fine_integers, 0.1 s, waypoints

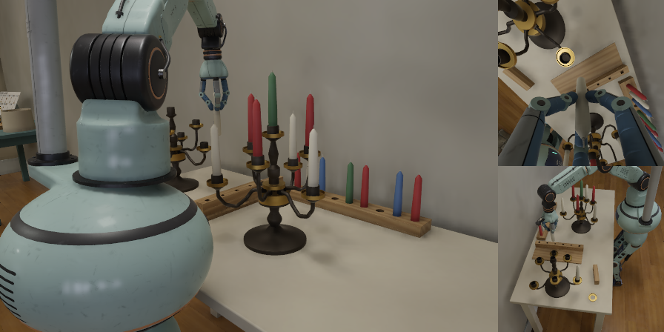R 502 407 1032, 1 -1 -100, 50 -87 2, 14, tips 0 -14 146, 15 8 147, -13 8 147. Base. Camera -298 -591 1172, 66 70 -26, 72 -69 -3
50215,40662,103217,30215,8014,25,1439,0,-1415,14624,1462,798,14650,-1262,767,14665,0,0,0

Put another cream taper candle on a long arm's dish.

48790,45269,102222,30242,8405,-10,27,0,-449,14150,52,66,13902,208,120,13866,-3,18,0
